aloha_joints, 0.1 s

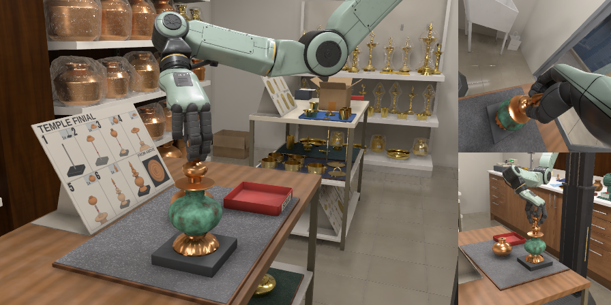R joints -27 37 66 38 -107 -90, 541 365 251, 0 0 -100, -60 80 0, 24, tips 20 33 148, 31 76 150, 8 77 149, -13 51 67. Torso joints 824. Camera 204 1152 476, 30 -92 -26, -95 -32 1
[-0.470, 0.648, 1.160, 0.664, -1.865, -1.567, 0.21, 0.020, 0.033, 0.148, 0.031, 0.076, 0.150, 0.008, 0.077, 0.149, -0.013, 0.051, 0.067, 0.824]

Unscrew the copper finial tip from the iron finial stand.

[-0.458, 0.524, 1.376, 0.643, -1.729, -1.235, 0.30, 0.020, 0.028, 0.148, 0.031, 0.083, 0.150, 0.008, 0.082, 0.149, -0.013, 0.050, 0.071, 0.824]
